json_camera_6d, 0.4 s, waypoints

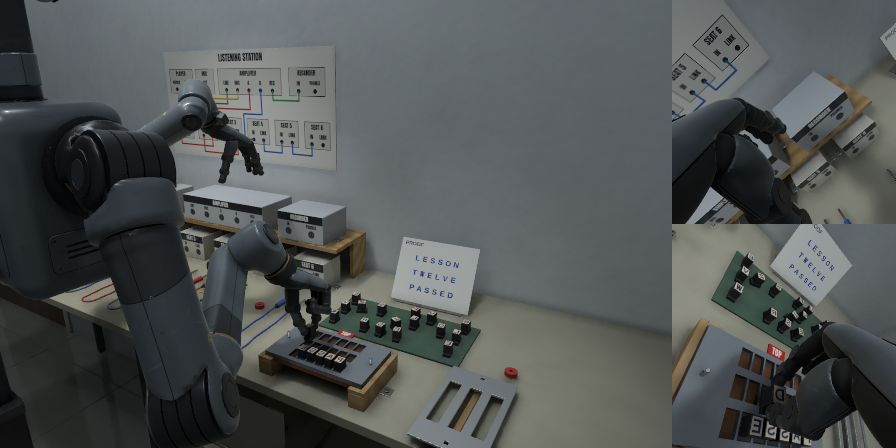R -51 204 978, 12 98 16, 77 -20 61, 6, tips 16 30 124, 25 61 125, 6 44 67, -13 41 60. L -245 -128 1240, 1 95 31, -61 25 -75, 96, tips 17 13 122, 29 -106 123, 6 -107 125, -18 -107 121. Base. Camera 607, -1 -95 -31
{"right": {"position": [-0.051, 0.204, 0.978], "rotation": [-0.627, -0.050, 0.777, 0.769, -0.195, 0.608], "gripper": 0.006, "thumb": [0.016, 0.030, 0.124], "index": [0.025, 0.061, 0.125], "middle": [0.006, 0.044, 0.067], "ring": [-0.013, 0.041, 0.060]}, "left": {"position": [-0.245, -0.128, 1.240], "rotation": [0.790, 0.181, -0.587, -0.614, 0.254, -0.748], "gripper": 0.096, "thumb": [0.017, 0.013, 0.122], "index": [0.029, -0.106, 0.123], "middle": [0.006, -0.107, 0.125], "ring": [-0.018, -0.107, 0.121]}, "base": [0.000, 0.000, 0.000]}

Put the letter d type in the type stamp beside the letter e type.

{"right": {"position": [-0.083, 0.209, 0.970], "rotation": [-0.620, -0.002, 0.784, 0.775, -0.153, 0.613], "gripper": 0.000, "thumb": [0.018, 0.035, 0.122], "index": [0.025, 0.056, 0.124], "middle": [0.006, 0.044, 0.068], "ring": [-0.013, 0.041, 0.060]}, "left": {"position": [-0.245, -0.128, 1.240], "rotation": [0.790, 0.180, -0.586, -0.613, 0.254, -0.748], "gripper": 0.096, "thumb": [0.017, 0.013, 0.122], "index": [0.029, -0.106, 0.123], "middle": [0.006, -0.107, 0.125], "ring": [-0.018, -0.107, 0.121]}, "base": [0.000, 0.000, 0.000]}
